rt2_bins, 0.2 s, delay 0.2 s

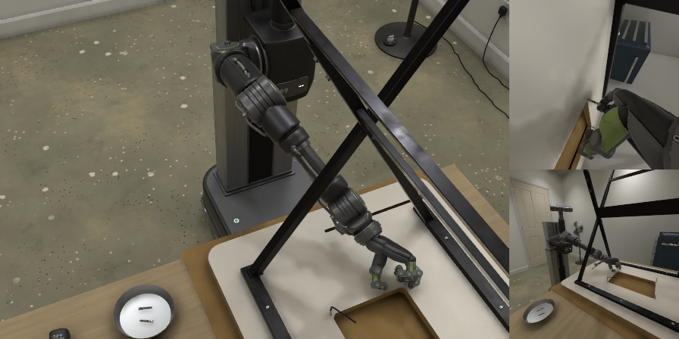R 743 -39 57, 77 -31 -55, 37 93 -1, 29, tips 19 20 98, 19 81 97, 7 50 70, -12 46 64, -26 44 58. Camera 1248 -621 1218, -61 28 -74, 40 92 1

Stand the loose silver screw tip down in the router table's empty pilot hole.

0 125 128 128 128 128 128 166 128 128 128 128 128 128 128 128 128 128 128 128 128 128 128
